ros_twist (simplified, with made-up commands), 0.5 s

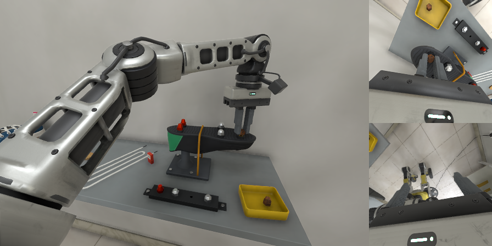R 302 -269 343, 0 0 -100, 0 -100 0, 110. L 548 166 177, 0 0 -100, -73 69 0, 16. Base. Head 36 21. Camera 115 55 356, 75 55 -36, 59 -81 0

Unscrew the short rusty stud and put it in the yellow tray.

right_twist: {linear: {x: 0.000, y: 0.000, z: 0.000}, angular: {x: 0.00, y: 0.00, z: 0.00}}
right_gripper: {position: 0.110}
left_twist: {linear: {x: 0.000, y: 0.000, z: 0.015}, angular: {x: 0.00, y: 0.00, z: 0.03}}
left_gripper: {position: 0.000}
cmd_vel: {linear: {x: 0.000, y: 0.000}, angular: {z: 0.000}}
head: {pan: 0.00, tilt: 0.00}
